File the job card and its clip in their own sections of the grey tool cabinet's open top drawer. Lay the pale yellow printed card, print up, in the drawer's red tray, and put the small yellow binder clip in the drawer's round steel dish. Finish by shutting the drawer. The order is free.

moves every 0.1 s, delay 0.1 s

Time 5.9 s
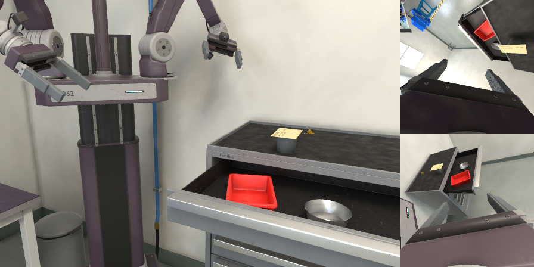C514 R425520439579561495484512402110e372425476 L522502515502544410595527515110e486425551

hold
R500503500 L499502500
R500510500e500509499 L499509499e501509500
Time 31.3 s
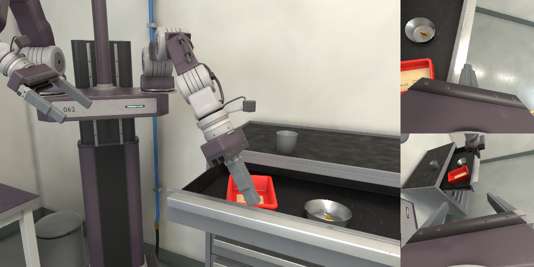C514 R425533438579561495484512402110e372437476 L528572391545586475452500412000e482491466

L471507493
L484504497
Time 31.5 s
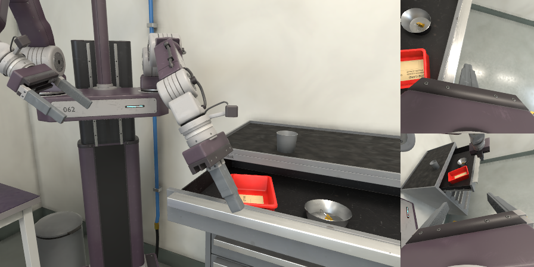C514 R425533438579561495484512402110e372437476 L520574388546586477455500411000e478495464

L495501500500500500500
hold
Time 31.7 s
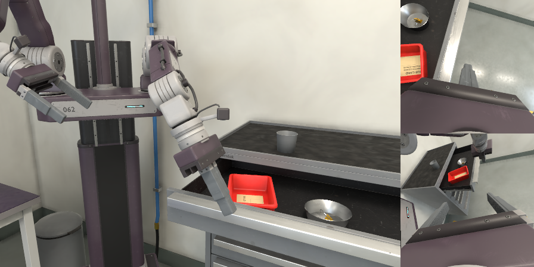C514 R425533439579561495484512402110e372437476 L517575388546586477455500411000e475496463

hold
hold
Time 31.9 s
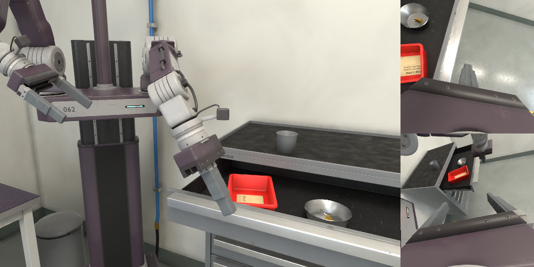C514 R425533439579561495484512402110e372437476 L517575388546586477455500411000e475497463

hold
L502514503
L504528506
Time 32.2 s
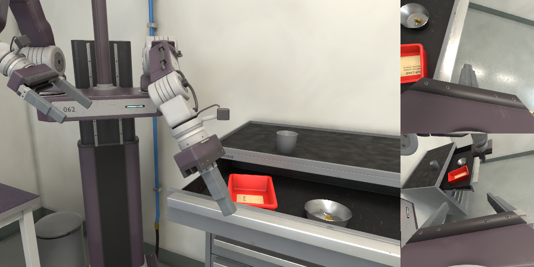C514 R425533439579561495484512402110e372437476 L517575388546586477455500411000e475496463

L506526511
L508515516
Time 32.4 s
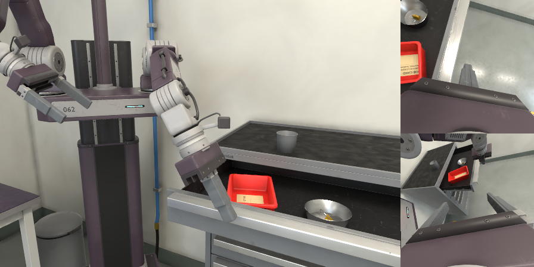C514 R425533439579561495484512402110e372437476 L518581389546586477455500411000e476500463

L511506523500499500500
L514501530500498501500
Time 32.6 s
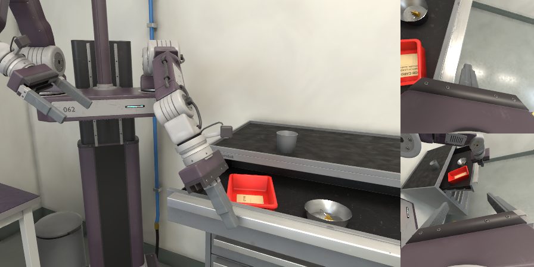C514 R425533438579561495484512402110e372437476 L520584390546586477455500411000e477498464

L518499538500495501500
L523499549501491500500
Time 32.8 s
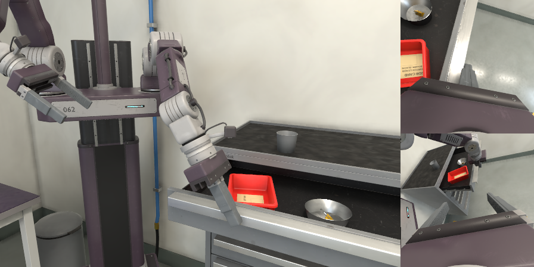C514 R425533438579561495484513402110e372437476 L523585396546586476455499411000e479492465

L524499552501489500500
L524499552501488500500
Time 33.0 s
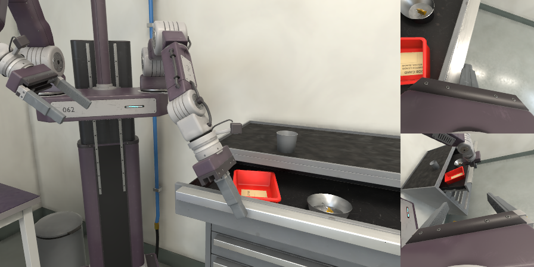C514 R425533438579561495484513402110e372437476 L527585405547586479460499408000e482485467

L524499551501488500500
L523499550501488500500
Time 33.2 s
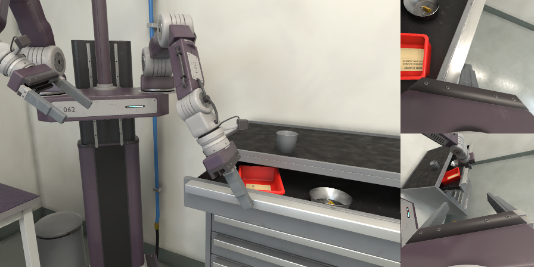C514 R425533439579561495484513402110e372437476 L533585416548586482468499405000e485480470

L523499550502488500500
L522499550502488500500
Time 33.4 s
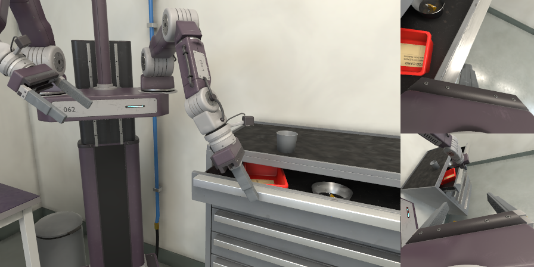C514 R425533439579561495484513402110e372437476 L538585426549586486475498403000e488477472

L522499550501488500500
L521499548501489500500
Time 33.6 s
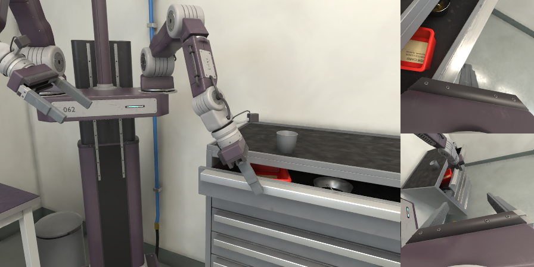C514 R425533438579561495484513402110e372437476 L542585435550586491483499401000e492474475

L517499540501492500500
L513499531501495499500
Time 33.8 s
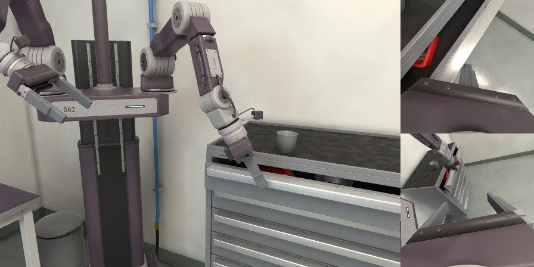C514 R425533438579561495484513402110e372437476 L547585445550586494490499400000e495472478

L511499523
L508498518
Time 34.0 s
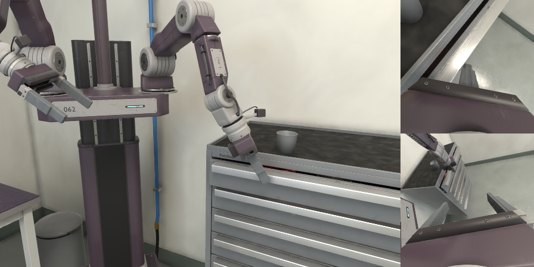C514 R425533439579561495484512402110e372437476 L550585451551586496494499400000e498471481

L502492505
L496484492500499500540
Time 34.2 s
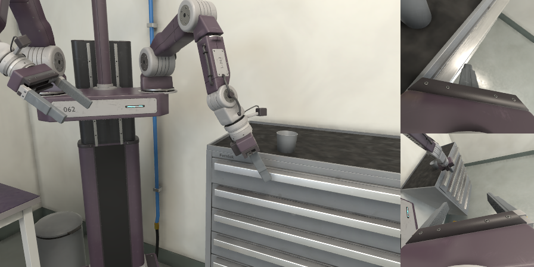C514 R425533439579561495484512402110e372437476 L552585455551586497494500400000e499470482

L491475483500499500540
L489469480500500500540
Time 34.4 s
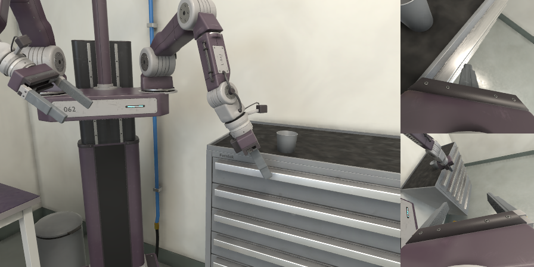C514 R425533439579561495484512402110e372438476 L551582454551586497495500400000e498468482

L489466481500500500540
L491467485500500500540
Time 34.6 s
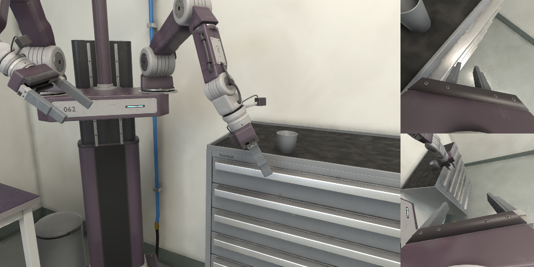C514 R425533439579561495484512402110e372438476 L549575449551586497495499400040e495465483

L493472489500500500540
L495479492501500500530
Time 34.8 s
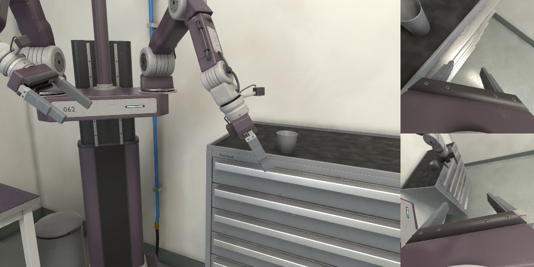C514 R425533438579561495484512402110e372438476 L547570446551586497495500400076e491461484

L497488495
hold
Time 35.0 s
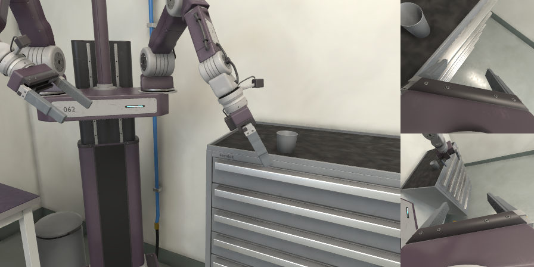C514 R425533439579561495484512402110e372438476 L546564444551586497495500400110e490459484

hold
hold
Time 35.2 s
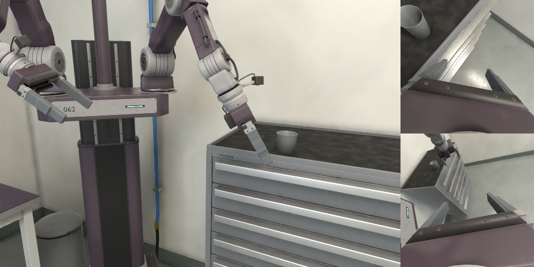C514 R425533439579561495484512402110e372438476 L546563443551586498495500400110e489459484

hold
hold
L500499502
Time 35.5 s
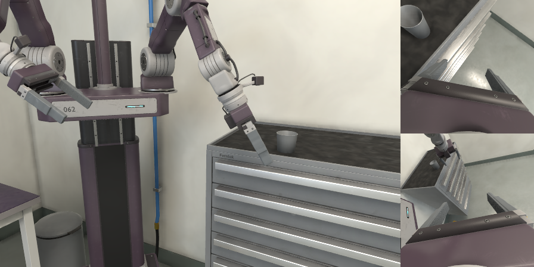C514 R425533439579561495484512402110e372437476 L546563443551586498495500400110e489459484

hold
hold
